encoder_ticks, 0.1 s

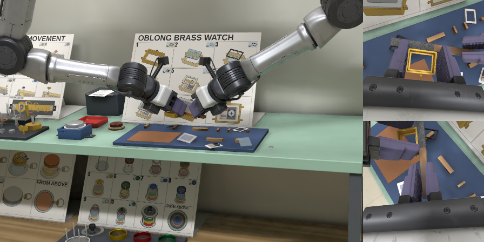R joints 39 39 -116 108 135 32 89, 263 -52 937, 39 71 -58, 88 -48 0, 11. L joints 1 28 -71 106 141 45 66, 282 20 936, 70 -41 -59, -51 -86 0, 45. Torso joints 613. Base. Camera -1285 -562 1331, 91 33 -25, 33 -94 -5
2489,2488,734,3276,3588,2415,3062,11,2060,2371,1235,3255,3653,2563,2801,45,613,0,0,2048

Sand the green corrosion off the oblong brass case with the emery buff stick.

2482,2506,734,3285,3572,2409,3065,0,2059,2367,1234,3254,3651,2563,2802,35,613,0,0,2048
